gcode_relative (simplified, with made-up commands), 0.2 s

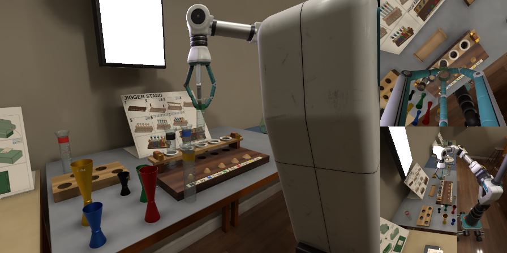R 498 -232 226, -1 0 -100, -98 -18 1, 25, tips 0 -18 199, 16 10 199, -17 10 199. Base. Camera -12 303 308, 71 -67 -21, -69 -72 -3

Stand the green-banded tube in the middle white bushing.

G91 G1 X0.3 Y-0.1 Z-1.7 A0.0 B0.0 C0.0 S10.7
